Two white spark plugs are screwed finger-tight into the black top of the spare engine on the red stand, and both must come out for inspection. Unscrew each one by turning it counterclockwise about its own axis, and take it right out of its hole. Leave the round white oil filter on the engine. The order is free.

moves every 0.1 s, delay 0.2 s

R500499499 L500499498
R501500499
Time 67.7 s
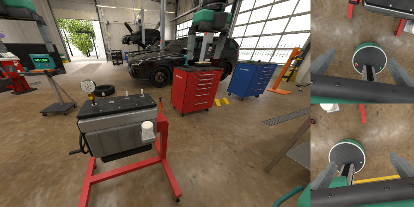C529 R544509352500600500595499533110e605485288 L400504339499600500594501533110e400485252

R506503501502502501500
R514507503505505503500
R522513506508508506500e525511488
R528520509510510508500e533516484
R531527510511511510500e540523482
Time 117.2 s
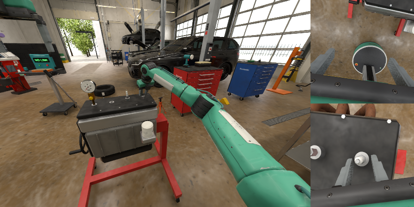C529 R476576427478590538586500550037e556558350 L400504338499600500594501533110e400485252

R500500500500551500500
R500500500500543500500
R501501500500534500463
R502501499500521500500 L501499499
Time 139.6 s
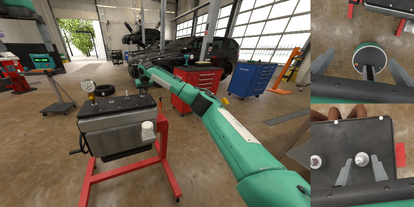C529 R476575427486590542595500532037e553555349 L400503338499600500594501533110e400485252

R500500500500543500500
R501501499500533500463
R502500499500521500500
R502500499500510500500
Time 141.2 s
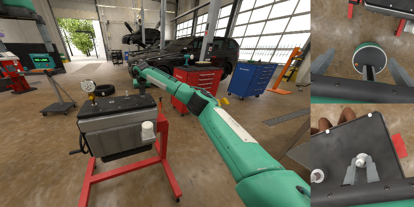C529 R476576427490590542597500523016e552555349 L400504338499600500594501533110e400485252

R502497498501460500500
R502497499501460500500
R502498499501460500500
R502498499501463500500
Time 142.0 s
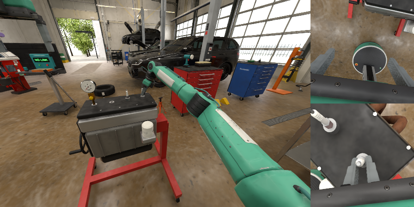C529 R476576427457590509522500598016e550556349 L400504338499600500594501533110e400485252

hold
hold
R502499499500503500521
R502499499500506500500
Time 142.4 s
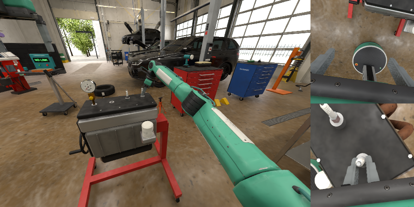C529 R476576427456590503508500600016e545554348 L400504338499600500594501533110e400485252

R502498499500516500500
R502497498500526500500e523506503
R502497497501538500500
R501497497500547500500
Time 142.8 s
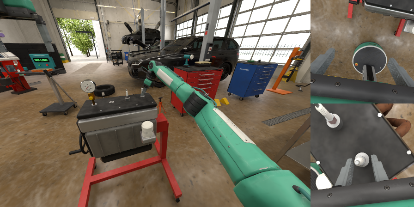C529 R476576427457590508519501598037e549556349 L400504338499600500594501533110e400485252

R499498497500552500500
R498499498500554500500
R499499498500555500500e478490498
R499499498500555500500
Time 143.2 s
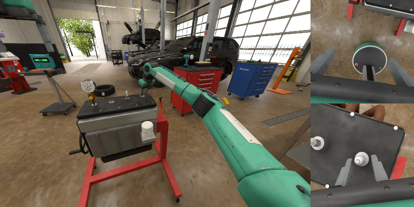C529 R476575427471590533574500567037e557557350 L400504338499600500594501533110e400485252

R499499499500554500500
R499501499500551500500
R500500500500543500500e448488487
R501501500500533500463
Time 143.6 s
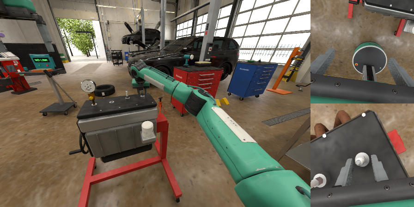C529 R476576427503590544600500493037e545552348 L400504338499600500594501533110e400485252

R502499499500521500500
R502500498500510500500
R501500498500502500500
R501500498500497500500
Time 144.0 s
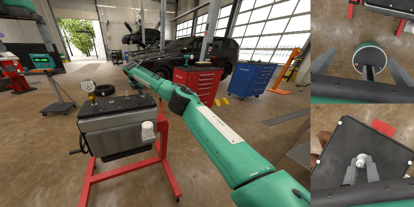C529 R476576427524590537584500446016e528548343 L400504338499600500594501533110e400485252

R501500498500489500500
R501499498500482500500
R501499498500473500500
R501498497500466500500
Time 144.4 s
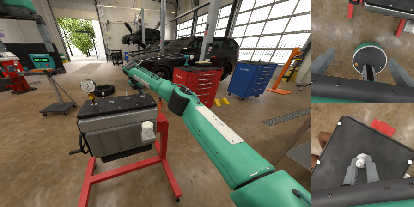C529 R476576427522590538586500449016e529549344 L400504338500600500594501533110e400485252

R501498497500462500500e536507508
R501498497500461500500
R502498497500460500500
R502498497500459500500
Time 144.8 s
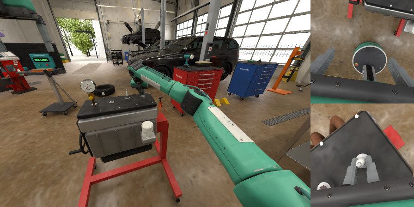C529 R476576427503590544600500493016e545552348 L400504338499600499594501533110e400485251

R502498497500459499500
R502498497500459499500
R502498498500460500500e502503500
R503498498500460500500
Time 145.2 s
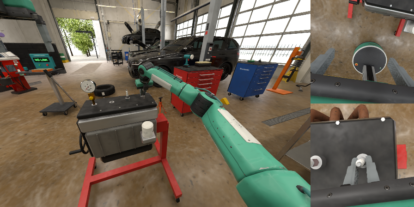C529 R476576427475590536582500557016e557557349 L400504338499600500594501533110e400485251

R503498498500461499500
R503499499500463499500
R502499499500469500500
R502500499501477500500
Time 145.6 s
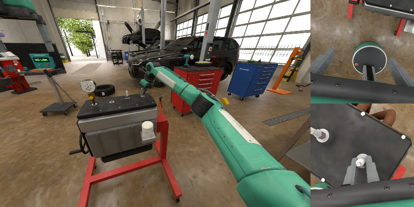C529 R476576427459590516538500593016e552557349 L400504338499600500594501533110e400485251

R502500499501486500500
R502500499500494500521
R503500499500500499500
R502499499500505500500
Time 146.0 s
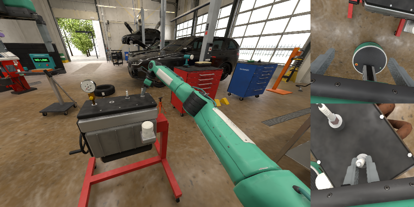C529 R476576427456590504510500599016e546555349 L400504338499600500594501533110e400485252

R502498498501515500500
R502497498500526500500
R502496498500538500500e524503502
R501497497500547500500
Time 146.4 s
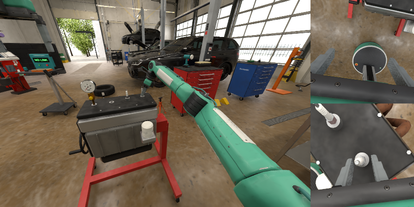C529 R476576427457590508519500598037e549556349 L400504338499600500594501533110e400485252

R500498497500552500500
R499499497500554500500
R498499498500555500500
R498499499500555500500e464487496
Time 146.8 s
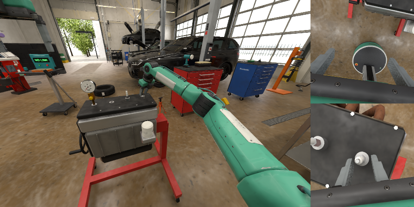C529 R476575427471590533574500567037e557556350 L400504338499600500594501533110e400485252

R499500499500554500500
R500499500500551500500
R500500500500543500500
R501501499500533500463
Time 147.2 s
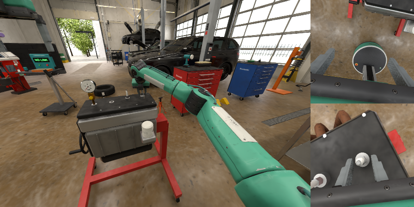C529 R476575427503590544600500493037e545551348 L400503338499600500594501533110e400485252

R502501499500521500500
R502500499500510500500
hold
R501500499500497500500
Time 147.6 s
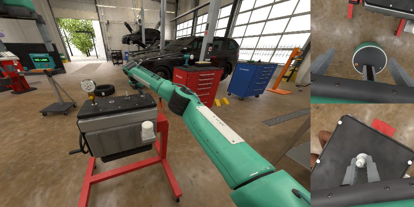C529 R476576427523590537584500446016e527549343 L400503338500600500594501533110e401485252

R501499499500489500500
R501499498500482500500e524502508
R501498498501473500500
R501498498500466500500
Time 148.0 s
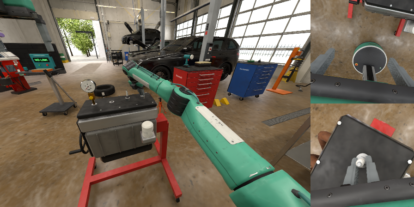C529 R476576427522590537586500449016e529549344 L400503338499600500594501533110e400485252

R501497498500462500500
R501497497500460500500
R502497498500459500500e528508504
R502497498500459500500
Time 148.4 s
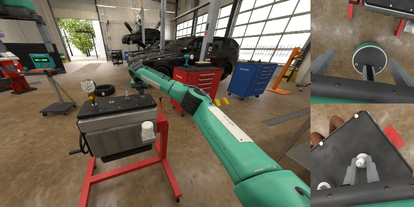C529 R476576427503590544600500493016e545552348 L400504338499600500594501533110e400485252

R502497498500459500500
R502497498500459500500
R502497498501460500500
R502497498501460500500
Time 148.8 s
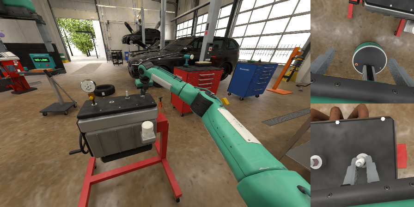C529 R476576427478590537586501550016e556556349 L400504338499600500594501533110e400485252

R502498499501461500500e485496500
R502498499501463500500
R502499499501470500500
R502499499501477500500
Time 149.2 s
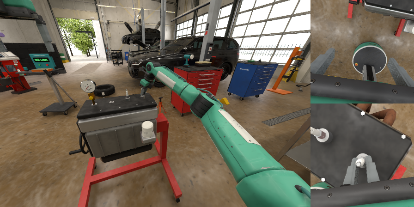C529 R476576427460590519544501590016e555557349 L400504338499600500594501533110e400485252

R502499499501486500500
R502499499500493500500
hold
hold
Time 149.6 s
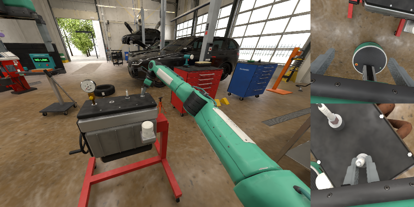C529 R476576427456590504511500599016e547554348 L400504338499600500594501533110e400485252

hold
R502499499501502500521
R502499499501506500500
R502498499500516500500
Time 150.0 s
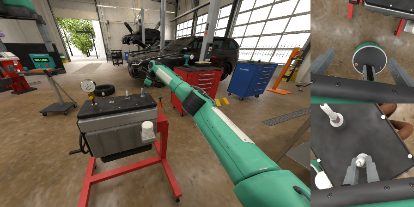C529 R476576427456590503508500600016e545554348 L400504338499600500594501533110e400485252

R502497498500526500500
R502497497500538500500e525504502
R501497496500547500500
R500498497499552500500
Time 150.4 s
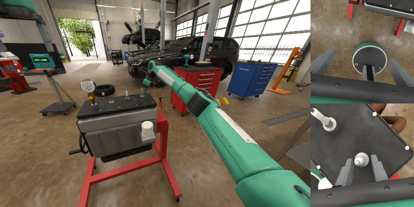C529 R476575427458590514530500595037e552556349 L400504338499600500594501533110e400485252

R499499498499554500500
R498499498500554500500
R498499498500554500500
R499500499500554500500e456486493
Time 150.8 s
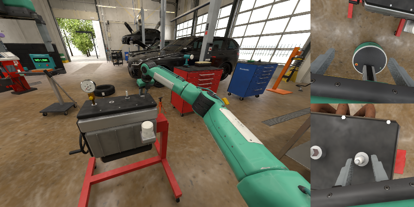C529 R476575427478590538586500550037e556555349 L400503338499600500594501533110e400485252

R500500500500551500500
R500500500500543500500
R501501499500533500463
R502501499500521499500
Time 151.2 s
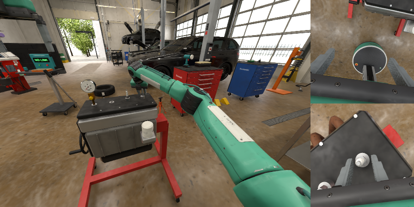C529 R476576427511590542597500475037e540550347 L400504338499600500594501533110e400485252

R502500499501510499500
hold
R501499499500497500500
R501499499500489500500
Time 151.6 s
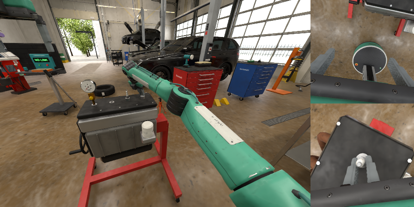C529 R476576427525590536583500444016e526548343 L400504338499600500594501533110e400485252

R501498498500482501500
R501498498500473501500
R501497498500466500500e536506509
R501497498500462500500
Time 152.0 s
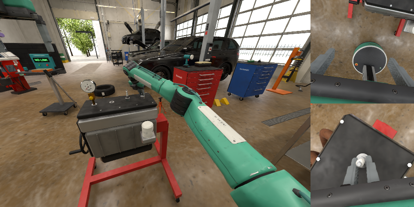C529 R476576427519590539590500456016e533549345 L400504338500600500594501533110e400485252

R501497497500460500500
R502497497500459500500
R502497498500459500500e523507502
R502497498500460500500
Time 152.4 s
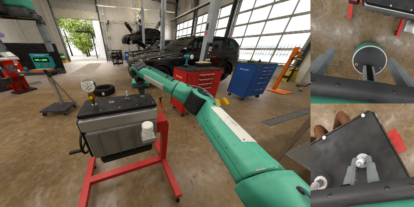C529 R476576427496590544600500508016e549553348 L400504338499600500594501533110e400485252

R502497498500460500500
R502497498501460500500
R502497498501459500500
R502497499501461500500
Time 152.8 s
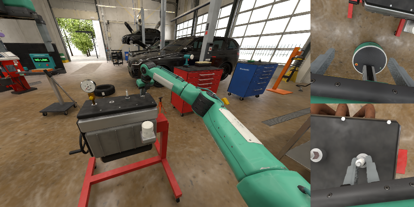C529 R476576427472590534578501562016e557556349 L400504338499600500594501533110e400485252

R502498499501463500500
R502498499501470500500
R502499499501477500500
R502499499501486500500
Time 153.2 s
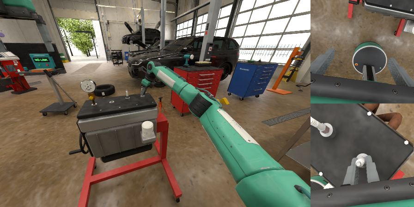C529 R476576427458590513532501595016e552557349 L400504338499600500594501533110e400485252

R502499499500494500521
R502499499500500499500
R502499499500505500500
R501498498501515500500e516504503
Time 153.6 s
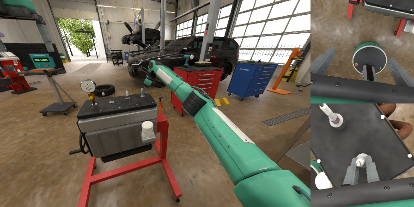C529 R476576427456590504509500600021e546554348 L400504338499600500594501533110e400485252

R502498498500526500500
R502496497500538500500
R502497497500547500500
R500498497500552500500e506494500
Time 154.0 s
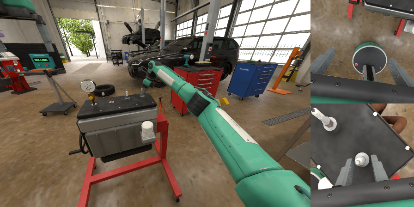C529 R476576427458590513530500595037e552556349 L400504338499600500594501533110e400485252

R499499498500554500500
R498498498500555500500
R498500498499555500500
R499500499500554500500
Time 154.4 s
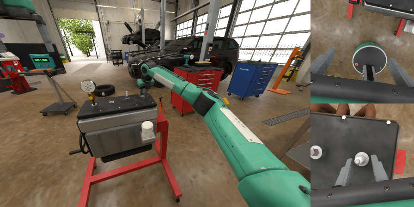C529 R476575427478590538586500551037e557554349 L400504338499600500594501533110e400485252

R500500500500551500500
R500500500500543500500
R501501500500534499463
R502500499500521499500
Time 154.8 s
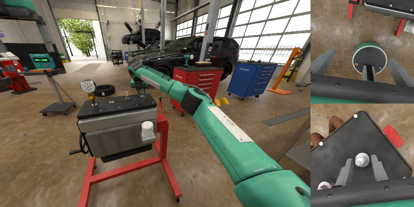C529 R476576427511590542597500475037e540551347 L400504338499600500594501533110e400485252

R501500498500510500500
R501499498501502500500
R501499498501497500500
R501499498500489500500e514500504
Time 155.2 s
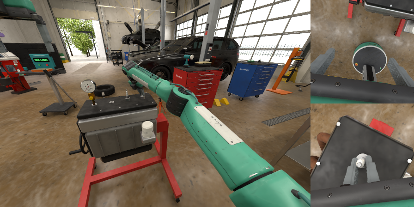C529 R476576427525590536582500443016e526549343 L400504338499600500594501533110e400485252

R501498498500482501500
R501498497500473501500
R501497497500466500500
R501497497499462500500
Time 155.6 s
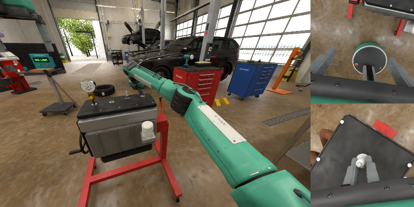C529 R476576427519590540590500456016e533548345 L400503338500600500594501533110e400485252

R501497497499460500500e532507505
R501497497500460500500
R502497497500460500500
R502497497500459500500
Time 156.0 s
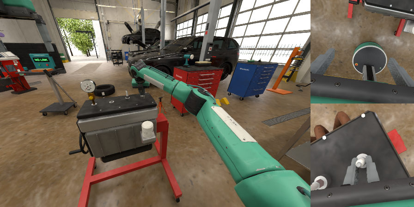C529 R476576427496590544600500508016e549552348 L400504338499600500594501533110e400485251

R502497497500459500500
R503497498500460499500
R503497498500460500500
R503497498500461500500
